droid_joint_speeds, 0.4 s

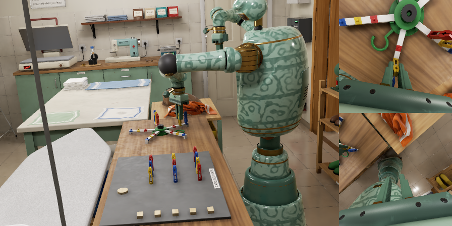R joints 131 45 -91 130 -92 113 -132, 298 -159 329, 0 0 -100, 0 -100 0, 21. L joints 97 30 -111 107 109 -84 -21, 426 117 60, 1 1 -100, 84 -55 0, 12. Torso joints 370. Base. Camera -371 1798 598, 44 -86 -27, -90 -44 -7

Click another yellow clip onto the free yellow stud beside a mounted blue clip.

[0.00, 0.00, 0.00, -0.01, 0.00, 0.00, -0.01, 0.81, -0.03, -0.01, 0.00, -0.02, -0.03, 0.01, -0.01, 1.00, -0.001, 0.000, 0.000, 0.000]
